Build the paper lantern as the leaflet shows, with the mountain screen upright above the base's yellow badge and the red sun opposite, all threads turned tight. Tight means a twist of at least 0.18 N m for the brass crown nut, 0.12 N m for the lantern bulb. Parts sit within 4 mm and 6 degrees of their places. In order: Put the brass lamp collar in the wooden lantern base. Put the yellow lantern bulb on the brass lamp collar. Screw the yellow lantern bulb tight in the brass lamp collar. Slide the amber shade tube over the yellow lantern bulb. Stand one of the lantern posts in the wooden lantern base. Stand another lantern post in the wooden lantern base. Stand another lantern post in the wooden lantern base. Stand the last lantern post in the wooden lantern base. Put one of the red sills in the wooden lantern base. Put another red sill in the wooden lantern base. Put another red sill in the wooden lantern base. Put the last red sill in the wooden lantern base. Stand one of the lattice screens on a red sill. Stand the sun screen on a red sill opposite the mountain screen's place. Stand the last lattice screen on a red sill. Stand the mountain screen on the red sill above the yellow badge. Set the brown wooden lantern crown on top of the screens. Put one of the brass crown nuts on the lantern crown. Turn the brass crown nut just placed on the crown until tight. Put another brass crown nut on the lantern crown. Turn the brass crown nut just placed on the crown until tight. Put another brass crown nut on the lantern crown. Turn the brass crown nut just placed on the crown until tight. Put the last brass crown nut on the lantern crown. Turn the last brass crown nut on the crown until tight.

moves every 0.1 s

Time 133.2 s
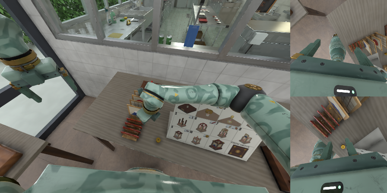C550 R502616303492599509572499570042e579563296 L414575309500600500586500550110e365532257

R458516496501482502500
R459516495500482502500
R459517495500482501500
R458517495501482501500
R460518495501484502500
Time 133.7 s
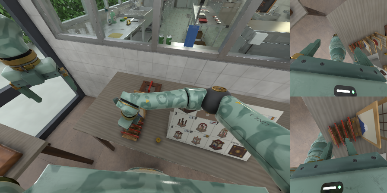C550 R477626300487599506541500591042e558567297 L414575309500600500586500550110e366532257

R465520494500486502500
R475521495500489501500
R487522498501494501500e488515491
R496519500501498501500
R500513499
